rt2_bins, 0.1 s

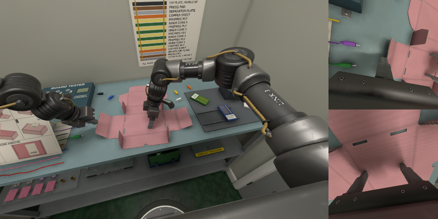R 552 -7 17, 1 26 -97, -100 4 0, 90. L 544 253 62, 36 -22 -91, -2 -97 23, 0. Base. Head -10 47. Camera 125 -13 539, 67 -12 -73, -17 -98 0

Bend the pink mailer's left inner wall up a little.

0 128 128 128 128 128 128 45 128 129 131 127 130 127 254 128 128 128 128 128
